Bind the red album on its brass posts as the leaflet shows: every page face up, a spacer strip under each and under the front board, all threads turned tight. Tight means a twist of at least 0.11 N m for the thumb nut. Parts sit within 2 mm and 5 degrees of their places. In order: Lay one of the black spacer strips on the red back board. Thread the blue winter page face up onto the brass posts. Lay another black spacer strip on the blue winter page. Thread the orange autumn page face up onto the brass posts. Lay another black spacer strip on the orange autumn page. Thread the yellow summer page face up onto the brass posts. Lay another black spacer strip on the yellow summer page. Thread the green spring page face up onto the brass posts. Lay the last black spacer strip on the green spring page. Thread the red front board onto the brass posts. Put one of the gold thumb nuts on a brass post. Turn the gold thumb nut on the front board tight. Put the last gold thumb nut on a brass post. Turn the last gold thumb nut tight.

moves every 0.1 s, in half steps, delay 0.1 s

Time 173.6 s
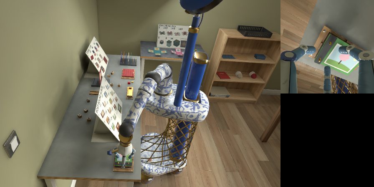C536 R491750430495600500500500600063t500460643i534520643m466520643e528650494

Rt500476498i522513498m478513498
Rt500489497
hold
hold
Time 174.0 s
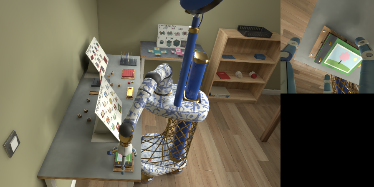C536 R491750430495600500500500600142t500419647i570541647m430541647e528650494

R502490514499498502500t500511500i496497500m504497500
R505480528497492501500t500515500i491494500m509494500
R508466547497486503500t500512500i490494500m510494500
R511456564494482504500t500507500i491495500m509495500
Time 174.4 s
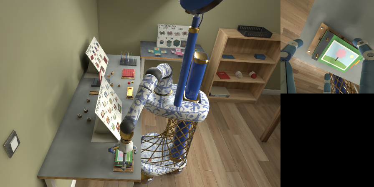C536 R492747434494600498496502600128t500430647i564536647m436537647e529645496

R515450579493480506500t500505500i491495499m509495499
R514446592490478507500t500504500i491495500m509495500
R512448597490476507500t500505500i490495500m510495500
R506452599492476508500t500506500i490494500m510494500
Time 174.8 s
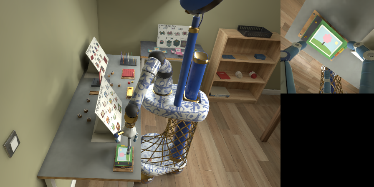C536 R495737451490599489480508598107t500437647i553530647m447530647e532623508

R499456600492478508500t500507500i490494500m510494500
R494460602494478508500t500508500i490494500m510494500
R485466603496478509500t500508500i490494500m510494500
R478470604498480510500t500508500i490494500m510494500
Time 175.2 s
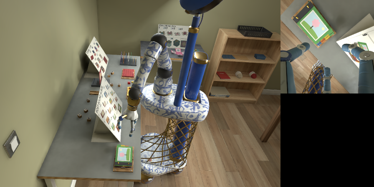C536 R495727473486597481462512592082t500446647i541523647m459523647e534607527

R474474602499480508500t500508500i489494500m511494500
R470476603501480507500t500510500i489494500m511494500
R466478601505482509500t500512500i489494500m511494500
R467478599505484509500t500512500i489494500m511494500
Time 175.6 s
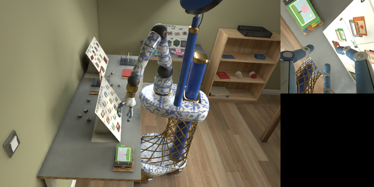C536 R489722496482596478448510585055t500457647i528516647m472516647e535599545

R469478600508484508500t500512500i490494500m510494500
R471478601510484507500t500513500i495497500m505497500
R471476601510486507500t500513500i496498500m504498500
R473474600512486508500t500502499i496498498m504497498
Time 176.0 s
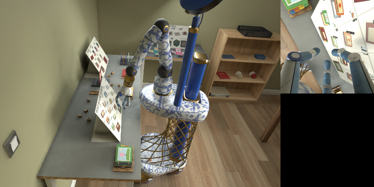C536 R482717518478596481438502578029t500473647i518510647m482511647e539595558

R477474601515486506500t500502498i494496497m506496497
R477474601515486505500t500502500i499500500m501500500
R477476601516488503500t500505499i497498499m503499499
R477476601518488504500t500504499m502499499
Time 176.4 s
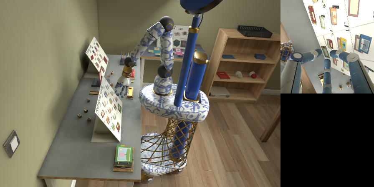C536 R478711541475596487430491571020t500478646i514508646m486508646e547593565

R474478602518486504500t500503499
R474480604517486501500t500498501i503502501m497501501
R471484605517488501500t500501500i499500500m501499500
R467488604516488498500t500501500
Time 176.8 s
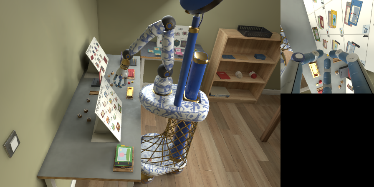C536 R473707563474597496423482561018t500480646i513508645m487508645e550592568

R465492603514486498500
R462496601514486498500t500500502i504502502m496502502
R459500602513484495500t500499501m495503502
R454504600511484494500
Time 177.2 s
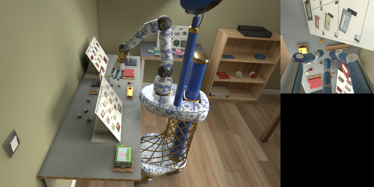C536 R467705583476597503417478552015t500481646i512507645m488507645e544593570

R450506598509484495500i502501500
R447508599509484495500
R444512596507482494500
R440516591505482493500
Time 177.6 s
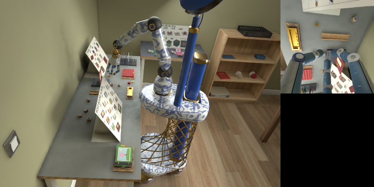C536 R457707605480598506411479540022t500481646i516509646m484509647e529597575

R439518589502482495500
R437520588502480495500
R436522585502480495500
R434524585500480496500
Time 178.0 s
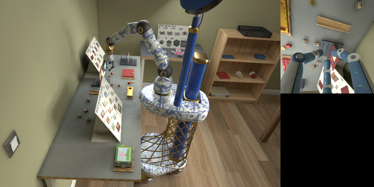C536 R443711627486599505404485524022t500481646i516510646m483510647e513606585

R436528585500480496500
R439530583501480498500
R447530575501480498500
R457526562501484498500
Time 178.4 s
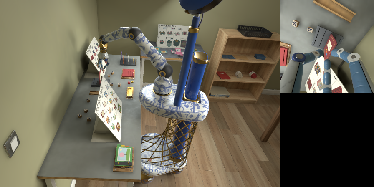C536 R430717646490599503401490509022t500481646i516510646m483510647e499623598

R469520545500488500500
R479514528501492503500
R490506513
R497502503
